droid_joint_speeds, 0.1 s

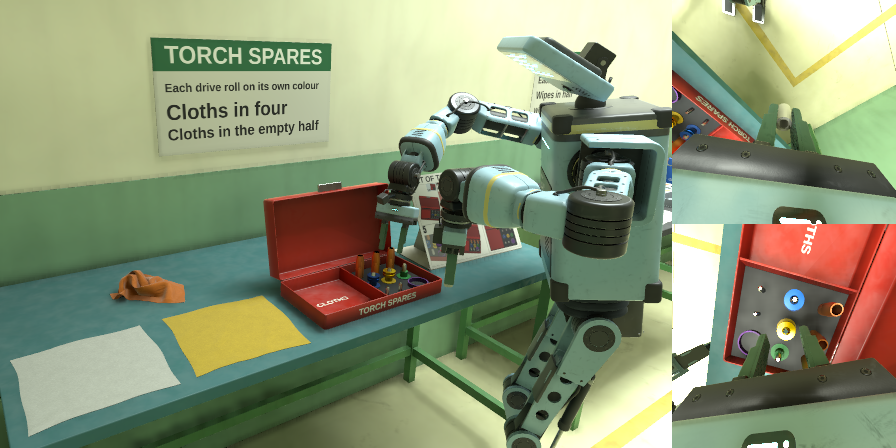R joints 113 -2 -126 77 -62 44 -12, 476 77 121, 7 26 -96, 98 -21 1, 43. L joints 96 82 -90 132 -93 88 -130, 304 365 183, 0 1 -100, 0 100 1, 18. Torso joints 513. Base. Camera 290 1472 665, 23 -92 -32, -97 -25 4

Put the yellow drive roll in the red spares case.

[0.33, 0.24, 0.17, 0.36, 0.07, 0.26, -0.20, 0.47, 0.00, 0.00, 0.00, 0.01, 0.00, 0.00, 0.01, 0.88, 0.001, 0.000, 0.000, 0.00]
